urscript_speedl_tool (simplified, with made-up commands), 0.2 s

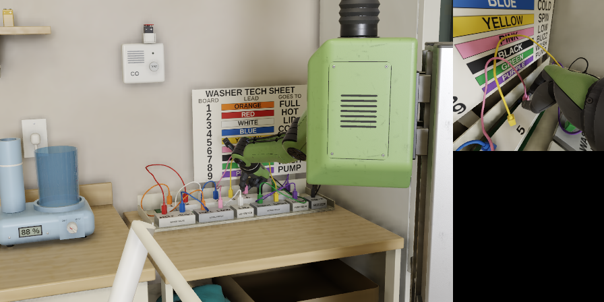R 56 480 1893, -34 82 45, 77 -3 64, 1, tips 16 35 124, 16 58 125, 6 45 65, -10 43 57. Base. Camera 542, 0 19 98, 100 1 0

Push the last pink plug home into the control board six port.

speedl(in_tool([-0.012, -0.008, 0.009, 0.00, 0.00, 0.00]), a=5)
rq_move(255)
set_thumb([0.012, 0.083, -0.046])
set_index([0.016, -0.079, -0.047])
set_middle([0.000, 0.000, 0.000])
set_ring([0.000, 0.000, 0.000])
set_base([0.000, 0.000, 0.00])
